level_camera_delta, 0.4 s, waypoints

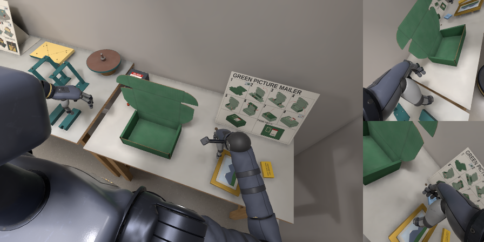R 187 718 310, -2 99 -15, 3 15 99, 73, tips 15 5 124, 21 93 125, 4 93 125, -12 92 122, -28 93 108. L -415 663 458, 0 100 -1, -86 0 -52, 64, tips 15 -7 125, 23 -86 125, 6 -86 125, -10 -40 66, -22 -39 60. Base. Camera 885, 4 85 52, 100 -4 0

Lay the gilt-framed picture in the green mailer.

R575519508490530502468t500512500i500480500m500480500r500480500l501482501 L500500500500500500499t500500500i500500500m500500499r500500500l500500500 B500500500
